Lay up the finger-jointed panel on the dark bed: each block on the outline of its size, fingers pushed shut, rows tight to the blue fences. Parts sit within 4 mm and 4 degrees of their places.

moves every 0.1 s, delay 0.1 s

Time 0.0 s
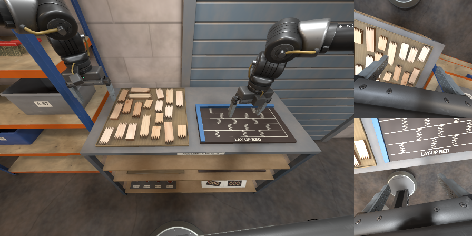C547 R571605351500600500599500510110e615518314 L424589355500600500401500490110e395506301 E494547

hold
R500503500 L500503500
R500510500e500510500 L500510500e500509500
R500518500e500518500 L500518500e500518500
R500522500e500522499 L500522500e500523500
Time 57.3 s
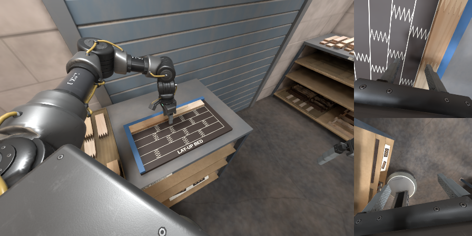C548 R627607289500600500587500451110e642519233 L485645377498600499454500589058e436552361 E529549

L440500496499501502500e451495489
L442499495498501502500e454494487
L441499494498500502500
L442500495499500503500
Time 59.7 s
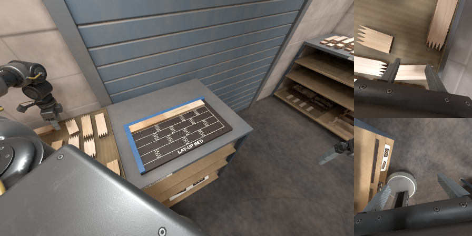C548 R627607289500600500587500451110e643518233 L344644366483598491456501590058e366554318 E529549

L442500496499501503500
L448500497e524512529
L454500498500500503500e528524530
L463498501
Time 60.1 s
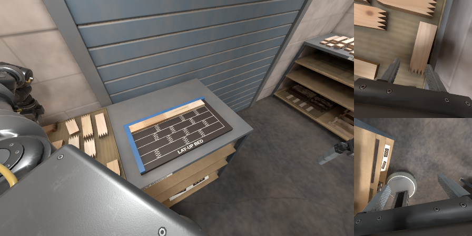C548 R627606289500600500587500451110e643518233 L319644364480598490457501590058e372557327 E529549

L473499500500501502500
L485500500
hold
hold
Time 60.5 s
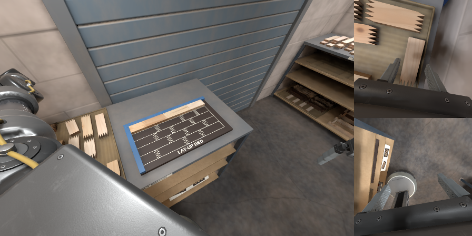C548 R627607289500600500587500451110e643519233 L309644364478597490457500590058e378568331 E529549

hold
hold
hold
L499500495500503500500
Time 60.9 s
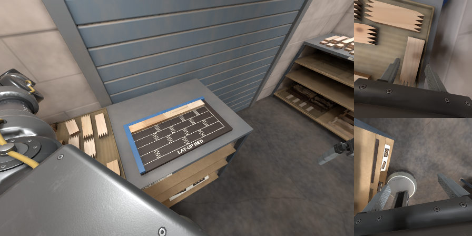C548 R627607289500600500587500451110e643519233 L309644364478597490457500590058e378568331 E529549

L499500489500507499500e491490493
L500500482500511498500e480480481
L502500478500514497500e469472466
L502498476501517497500
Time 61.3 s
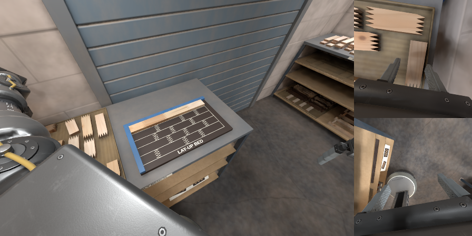C548 R627607289500600500587500451110e643518233 L309644359479597492467500594058e374563328 E529549

L501498475501519497500
L501499474501519497500
L501500474500520497500
L501500474500519497500
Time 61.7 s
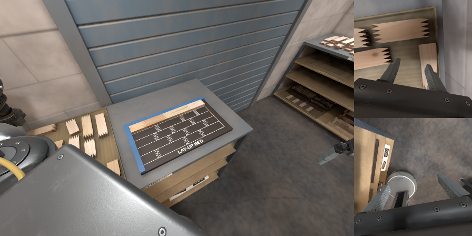C548 R627607289500600500587500451110e643518233 L310644349481598499493500600058e361554309 E529549

L501500473500519497500
L501500473500519497500
L501500473499519496500
L501500473499519496500
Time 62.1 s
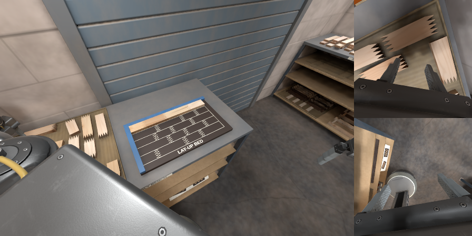C548 R627607289500600500587500451110e643518233 L310644339486599503521500598058e355550293 E529549

L501500474499519497500
L501500473499519497500
L501500473499519497500
L501500473499519497500
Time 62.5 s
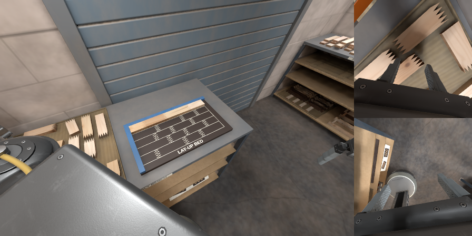C548 R627607289500600500587500451110e643518233 L310644328491600504546500589058e352546283 E529549

L501500474498519497500
L501500474498519498500
L501500474498519498500
L501500474498519498500
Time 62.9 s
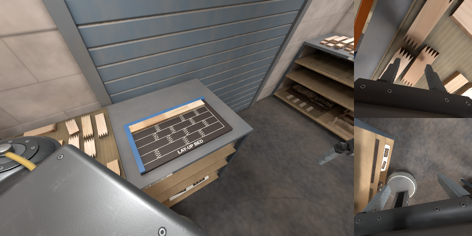C548 R627607289500600500587500451110e643518233 L311644317495600504568500573058e352542277 E529549

L500500473498519498500
L501500475498518498500
L501500478498516498500
L501500484498512499500
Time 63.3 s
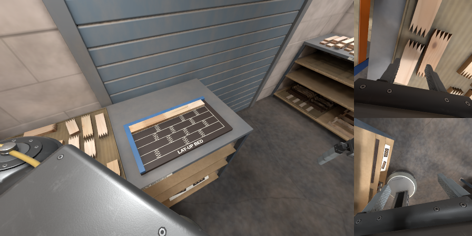C548 R627607289500600500587500451110e643518233 L311644307499600502585500553058e352538272 E529549

L500500489498508499500
L500500494
L500500498500501500500
hold
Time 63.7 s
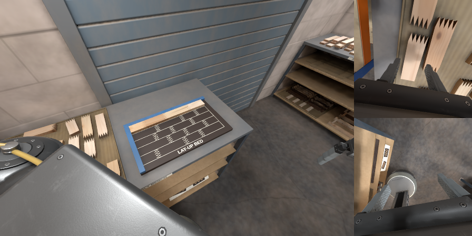C548 R627607289500600500587500451110e643518233 L311644302500600500590500544058e352537271 E529549

hold
L504504493
L508510485
L512514476
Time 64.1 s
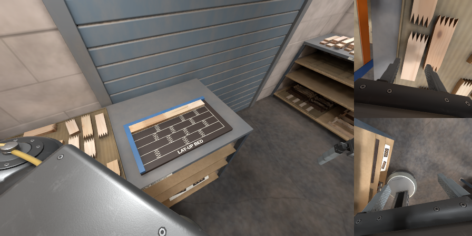C548 R627607289500600500587500451110e643518233 L312645301500600500590500544058e352537270 E529549

L513517473
L510521479
L507524488
L503522496
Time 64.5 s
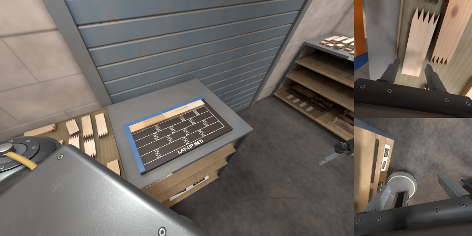C548 R627607289500600500587500451110e643519234 L316653292500600500590500544058e351539263 E529549

L501516499
L500509500
Le500504497
hold
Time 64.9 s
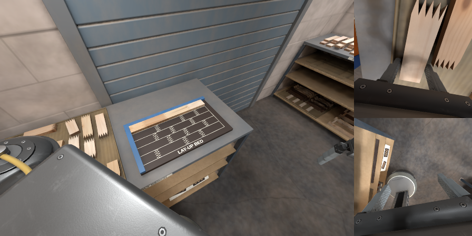C548 R627607289500600500587500451110e643518233 L317659291500600500590500544058e351543263 E529549

L500499500500501500475
hold
L500500500500500500500
L500500500
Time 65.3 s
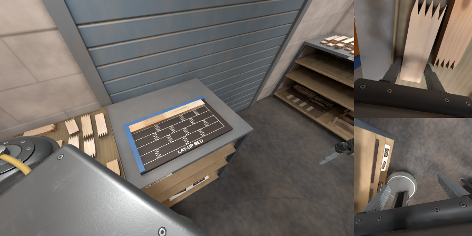C548 R627606289500600500587500451110e643518233 L317658291500600500590500543048e351544263 E529549

hold
hold
L500498500
L500489500
L500479500
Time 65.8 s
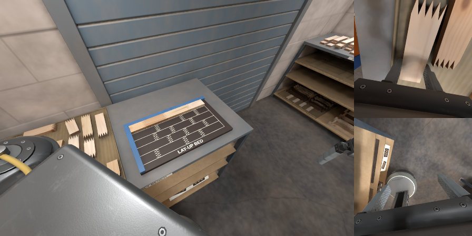C548 R627606289500600500587500451110e643518233 L317658291500600500590500544047e351543262 E529549

L500470499
L501468500
L501478500
hold
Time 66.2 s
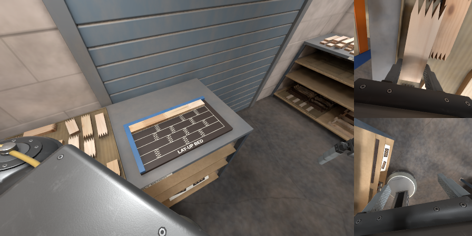C548 R627606289500600500587500451110e642518233 L317646291500600500590500544047e352535261 E529549

L500500500
hold
hold
L510500504500503500500
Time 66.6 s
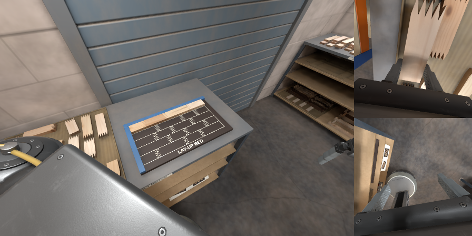C548 R627606289500600500587500451110e643518233 L317646291500600500590500544047e353533260 E529549

L520500509500506500500
L533500516500510500500e501494500
L541500520500513500500e501494501
L549500523500516500500
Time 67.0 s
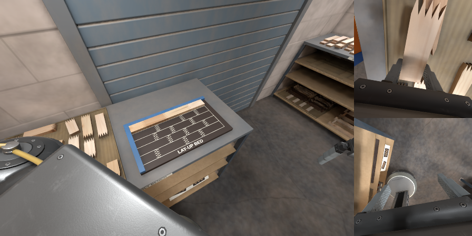C548 R627606289500600500587500451110e643518233 L326646296500600500594500534047e353532260 E529549

L552500524500517499500
L555500525500518499500
L554500526500517500500
L554500526500517500500e499503521
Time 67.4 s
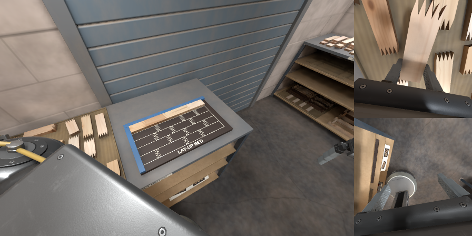C548 R627606289500600500587500451110e643518233 L345647304500600500599500514047e353529265 E529549

L554500526500517499500e499507524
L554500525500517499500e500509529
L554500525500517500500e501511534
L554499525500518500500e502515536
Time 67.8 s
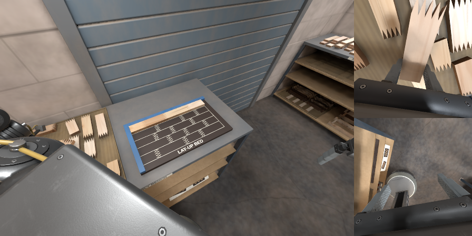C548 R627607289500600500587500451110e643518233 L367647314500600500599500490047e353532275 E529549

L555499526500518499500
L555500526500517499500
L554500526500517500500
L554500525500517500500
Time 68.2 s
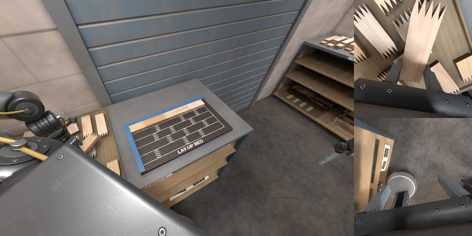C548 R627607289500600500587500451110e643518233 L392647326500600500593500463047e355538291 E529549

L554500525500517500500
L554500525500517500500
L555500526500518500500
L554500526500518500500
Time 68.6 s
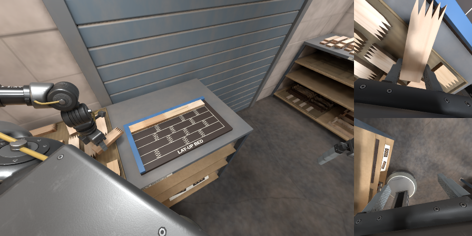C548 R627607289500600500587500451110e643518233 L414647336500600500581500441047e362550312 E529549

L555500526501517500500
L555500526501517500500e542521547
L554500525500517500500e545511545
L550499523500516500500e546500541
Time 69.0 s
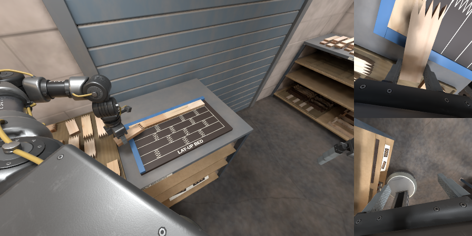C548 R627607289500600500587500451110e643519233 L436647346500600500564500423047e378562332 E529549

L545499520500514500500e544493535
L535499516501511500500e535489526
L525500512501508499500e526492517
L512500506500505499500e513495508
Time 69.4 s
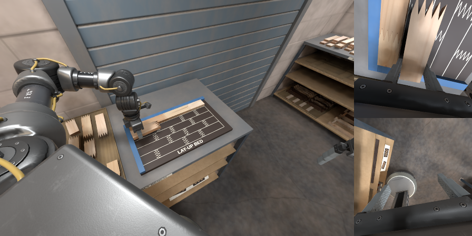C548 R627607289500600500587500451110e642518233 L453647354499600500549500413047e395560346 E529549

hold
hold
hold
hold
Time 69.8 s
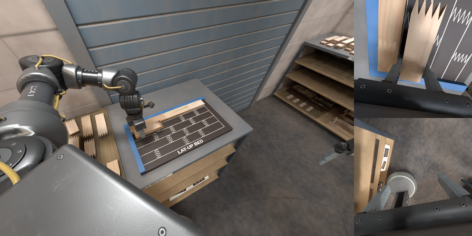C548 R627607289500600500587500451110e643518233 L455647355500600500546500411047e399559348 E529549

L500505499e502498501
L499512498e502499501
L498517497e503502501
L497517497e500507499
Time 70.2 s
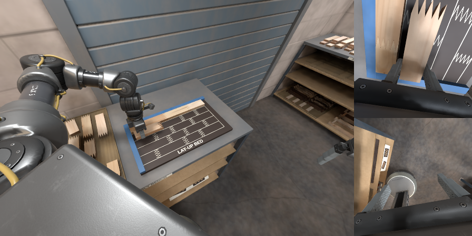C548 R627607289500600500587500451110e642519233 L454650355500600500546500411047e399559349 E529549

L495514497e499507498
L494510497500499500500
L493506496
L493502496500500501500
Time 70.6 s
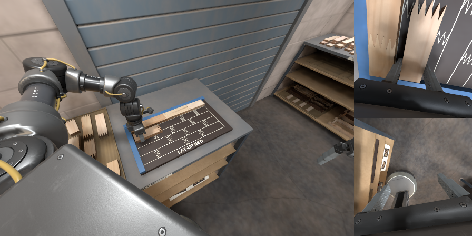C548 R627607289500600500587500451110e643519233 L453655354500600500547500412047e398561348 E529549

L494501497
hold
hold
hold
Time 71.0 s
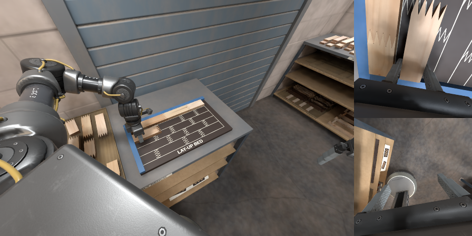C548 R627607289500600500587500451110e642518233 L451655353500600500546500411047e397561347 E529549

L498501499500500500500
L499502499500500500510
L500502499500499500507
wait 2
L500498500
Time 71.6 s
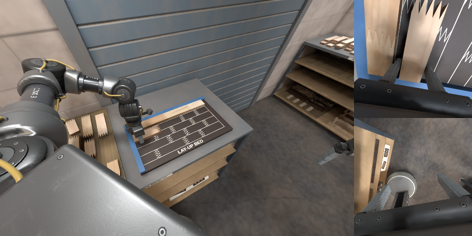C548 R627607289500600500587500451110e643518233 L452656353500600500547500412054e398561348 E529549

L500489500
L498480501
L491476503500496500500
L482477506500490500504
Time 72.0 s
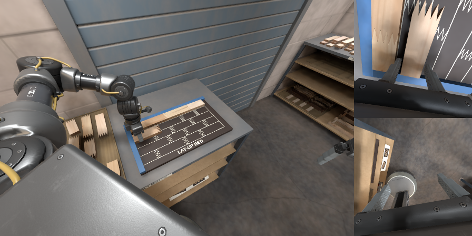C548 R627607289500600500587500451110e643518233 L451651353500600500547500412054e396559347 E529549

L473486508500485500500e475489484
L466494510500482500500e475492482
L463499511500480500500
L463499512500479500500
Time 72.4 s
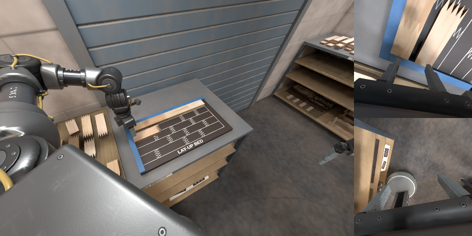C548 R627607289500600500587500451110e643518233 L440645357500600500565500424058e388555341 E529549

L462500512500479500500
L463499512500480500500
L463499511500480500500
L463499511500479501500
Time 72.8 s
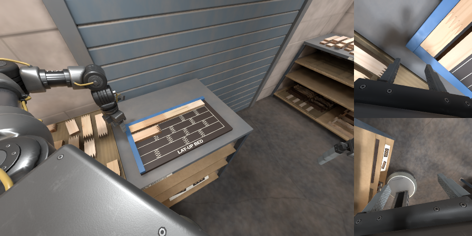C548 R627607289500600500587500451110e643518233 L425645362501600500584499446058e378555333 E529549

L462500512500479501500
L462499512500480500500
L463499512501480500500
L462499512501479501500
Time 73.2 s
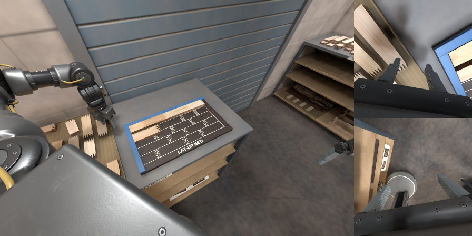C548 R627607289500600500587500451110e643518233 L409645367501600500596499473058e372554326 E529549

L463500511500479501500
L463499512500480500500
L463499512500480500500
L463499512500480500500
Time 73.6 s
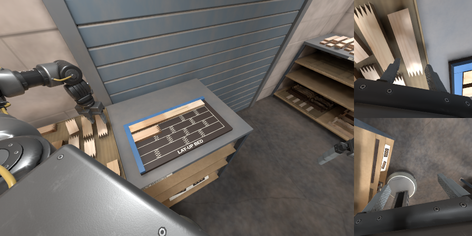C548 R627607289500600500587500451110e643518233 L394645372500600500600500502058e369554322 E529549

L463499511500480500500
L463499512501480501500
L466500511501481501500
L470500510500483501500
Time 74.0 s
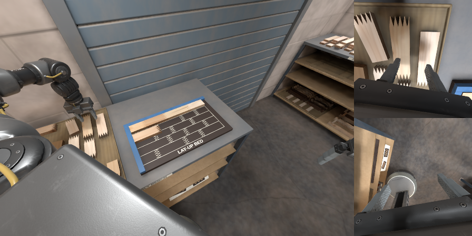C548 R627607289500600500587500451110e643518233 L379644376500600500595500530058e368554321 E529549

L477499508500487500500
L483499505500491500500
L491499502500495500500
hold
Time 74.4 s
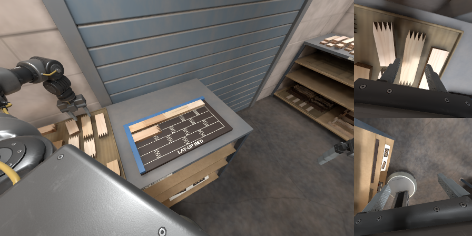C548 R627607289500600500587500451110e643518233 L370644379501600500589500546058e369554322 E529549

L500500500
hold
hold
L501510498
L502520496500499501500
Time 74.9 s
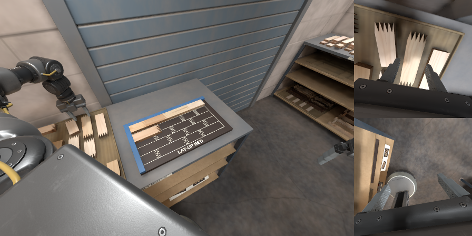C548 R627607289500600500587500451110e643518233 L370645379500600500589500546058e369555323 E529549

L502528495
L501529497
L500525498
L500517499
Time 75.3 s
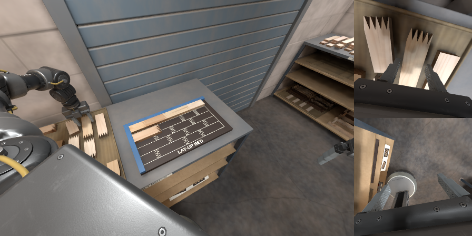C548 R627607289500600500587500451110e643518233 L370656378500600499588501547058e370557324 E529549

L500509499
hold
L500500500
L500499500501500500475
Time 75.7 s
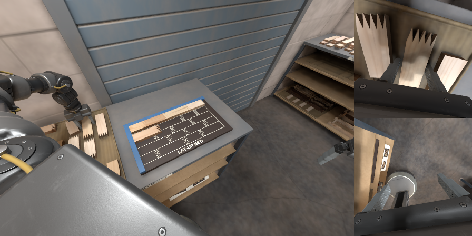C548 R627607289500600500587500451110e643518233 L370659378499600500588501547058e371558325 E529549

hold
L500500500
hold
hold
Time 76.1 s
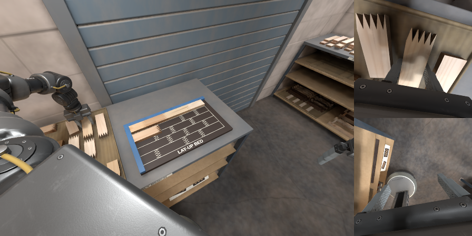C548 R627607289500600500587500451110e643518233 L370659378500600500588500547047e371558325 E529549

hold
L500498500
L500489500
L500479500
L500470500
L500468499
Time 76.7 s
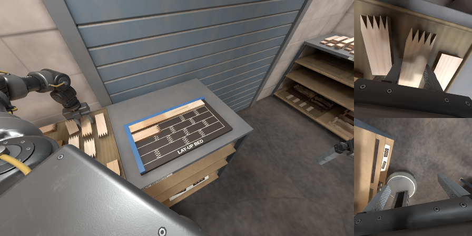C548 R627607289500600500587500451110e643518233 L370655378499600501588500547047e370557323 E529549

L501478499
hold
L500500500
hold
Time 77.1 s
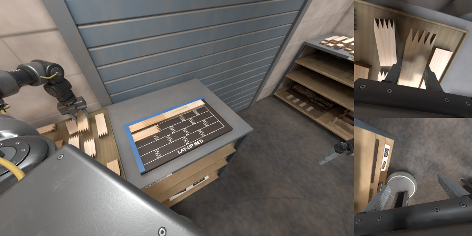C548 R627607289500600500587500451110e643518233 L370646378499600501588500547047e368555321 E529549

hold
L510499500500503500500
L521499500500507499500
L535499501499511499500
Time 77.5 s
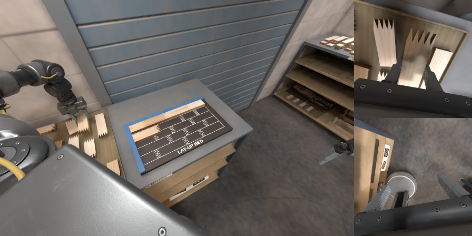C548 R627607289500600500587500451110e643518233 L371647378500600500589500546047e368555321 E529549

L543499501499514500500
L551500502500517500500
L555500501500519500500
L557500501500520500500
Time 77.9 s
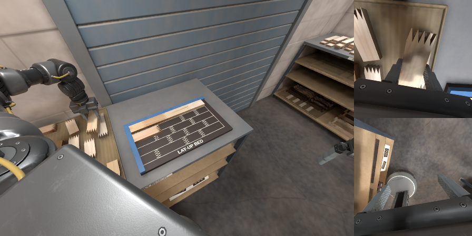C548 R627607289500600500587500451110e643518233 L388647378500600500596500529047e371555325 E529549

L557499501500520500500
L557500501500519499500
L558499501499519499500
L557500502500519500500e528501526
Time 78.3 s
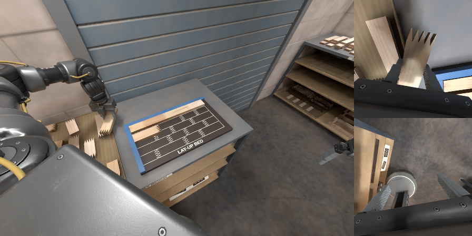C548 R627607289500600500587500451110e643518233 L411647378500600500600500501047e378557333 E529549

L557499502500520500500
L558499501500520500500
L558500501500520499500e538496528
L558500501500519499500e542490528
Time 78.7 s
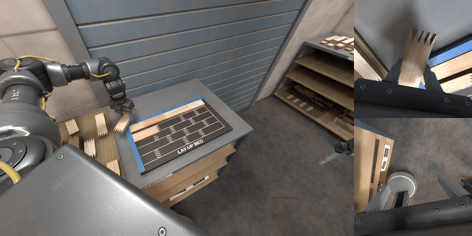C548 R627607289500600500587500451110e643518233 L434646379500600500596500474047e390558343 E529549

L556499502500519500500e544491525
L557499501500519500500e546498523
L557500501500520500500e547501520
L557499501500520500500e550500518
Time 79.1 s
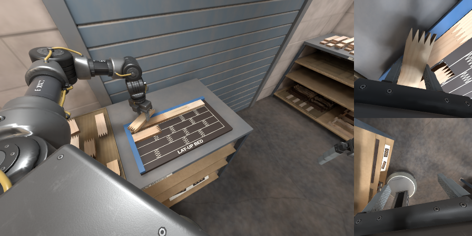C548 R627606289500600500587500451110e643518233 L455646379500600500587500451047e408555353 E529549

L557499501500519500500e552493515
L557499501500519499500e553490513
L556500501500519499500e553493510
L552498502500518499500e548497505
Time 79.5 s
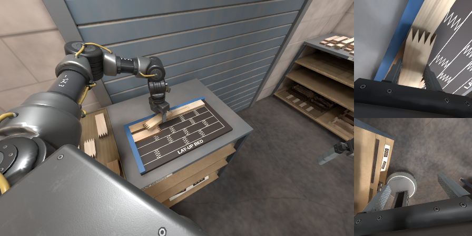C548 R627607289500600500587500451110e643518233 L481647380500600500568500427047e430553360 E529549

L546500501501516500500
L535500501501512500500
L525499500500508500500
L513499500500504500500
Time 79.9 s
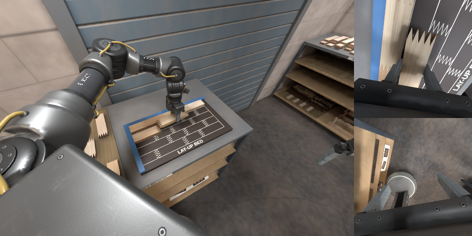C548 R627607289500600500587500451110e642519233 L500647380500600500550500413047e447553361 E529549

hold
hold
hold
hold
